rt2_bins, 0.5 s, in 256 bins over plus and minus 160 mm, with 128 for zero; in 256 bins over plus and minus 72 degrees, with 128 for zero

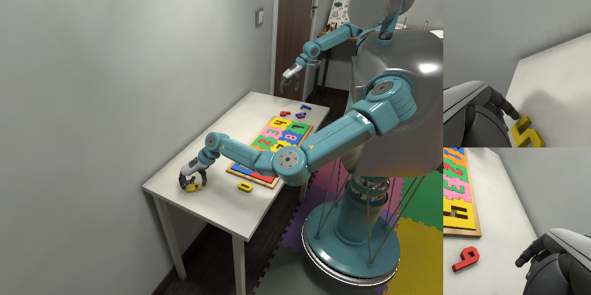R 407 -383 108, 0 0 -100, 88 47 0, 42, tips 15 8 124, 15 86 125, 6 44 74. L 671 323 22, 1 1 -100, -87 -49 -2, 42, tips 15 -7 124, 16 -85 126, 6 -44 74. Base. Camera 285 982 766, 29 -74 -61, -95 -31 -7

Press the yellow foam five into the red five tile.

0 128 128 128 128 128 128 144 128 128 128 128 128 128 128 128 128 128 128 125 128 128 128 173 128 124 128 128 134 128 128 128 128 128 128 128
